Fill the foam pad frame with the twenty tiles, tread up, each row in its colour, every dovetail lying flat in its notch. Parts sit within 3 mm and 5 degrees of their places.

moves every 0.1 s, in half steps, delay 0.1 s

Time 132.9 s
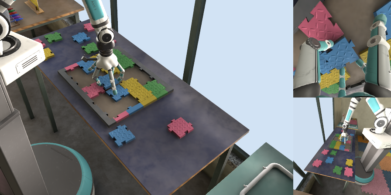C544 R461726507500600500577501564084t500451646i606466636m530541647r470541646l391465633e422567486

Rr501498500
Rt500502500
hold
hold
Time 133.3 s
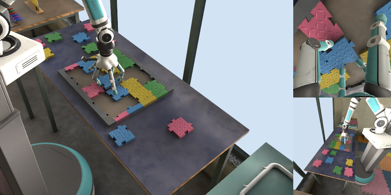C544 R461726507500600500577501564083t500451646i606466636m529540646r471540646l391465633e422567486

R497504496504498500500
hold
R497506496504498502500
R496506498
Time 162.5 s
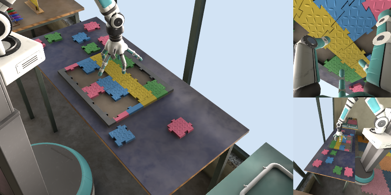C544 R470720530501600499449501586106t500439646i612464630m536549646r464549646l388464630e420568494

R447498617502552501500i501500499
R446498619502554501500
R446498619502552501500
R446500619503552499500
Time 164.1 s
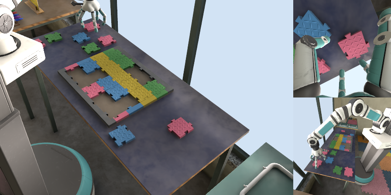C544 R426722631500600498583501556108t500438646i613464629m536550646r463550646l387463629e394601541

R459572450483516506500
R465568426
R471570411480502507500
R471568408
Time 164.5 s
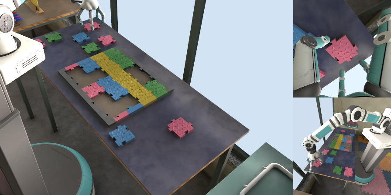C544 R424724638500600500588501548108t500438646i613464629m536550646r463550646l387463629e392610545

R470566406478500506500
hold
R471562404
hold
hold
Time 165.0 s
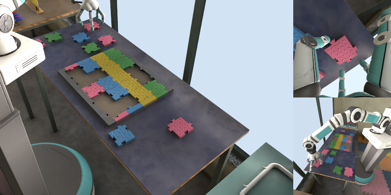C544 R424725639500600500588500548108t500438646i613464629m536550646r463550646l387463629e392612545

R469564403
R469572403
R470580401
R470584401477500508500t500501500m499499500r501499500
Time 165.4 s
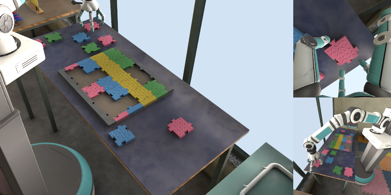C544 R424727638500600500588500548108t500438646i613464629m536550646r463550646l387463629e392612545

R470582401t500505500m497496500r503496500
R468576400r504496500
R466568399t500505500m497496500r504496500
Rt500505500m497496500r503496500
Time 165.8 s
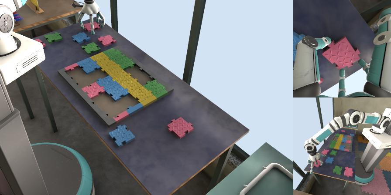C544 R424731639500600500588500548099t500442646i613464629m534547646r466546646l387463629e393616546

Rt500502500i498500502m499498500r501498500l501500501
Ri496501504l502501502
Ri495501505l503501503
Rt500503500i497501503m499498500r501498500
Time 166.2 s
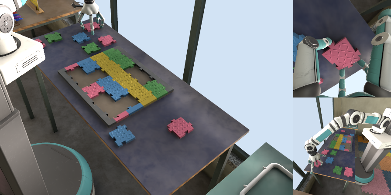C544 R424731638500600500588500548096t500444646i611464631m533546646r467545646l388464630e393616546

R468552400l502501502
R470542401m498498500
R472526402
R473516400478500506500
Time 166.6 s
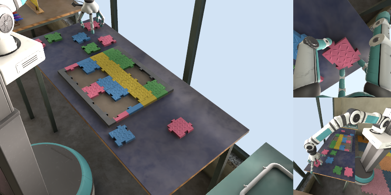C544 R424729638500600500588500548095t500444646i609465633m533545647r467545646l391465633e393615546

R477510393481498506500r502498500
R486506385484498505500
R495508376488498505500
R501520366488498505500
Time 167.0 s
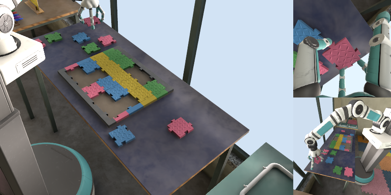C544 R426718633501600501587499548094t500445646i609465633m532545647r468545646l391465633e393602542

R505526363491496504500
R512518363494496503500
R519510362495496502500
R522504364497496501500
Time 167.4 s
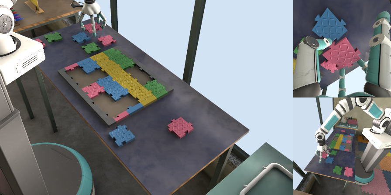C544 R431718611500600501586499551094t500445646i609465633m532545647r468544646l391465633e395586533

R522504364497496501500
R524504365497496501500
R528500371500496500500t500503500m499498500r501498500l501500500
R528498374500496500500
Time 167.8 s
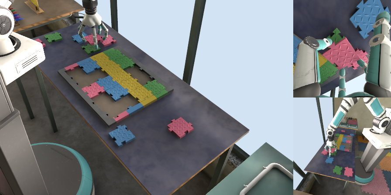C544 R436719582500600500584500554093t500445646i609465633m532545647r468544646l391465633e399574522

R528498374498496499500
R528500374498496499500l502501502
R527500373500496500500
R528500371500496500500r501498500
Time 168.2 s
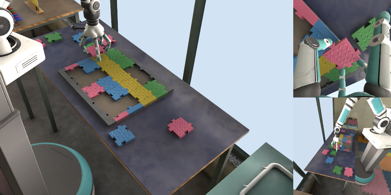C544 R441719555500600500583500556093t500446647i609465633m532544647r469544646l393465634e403566510

R528498371500496500500
R527500373500496500500
R527500373497496501500
R527502373497494501500
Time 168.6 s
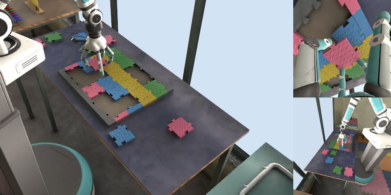C544 R447719528500600501581499559092t500446647i609465633m532544647r469544646l394466635e409561497

R528504371
R528506371500496500500
R528510371500496500500
R526516378500496500500
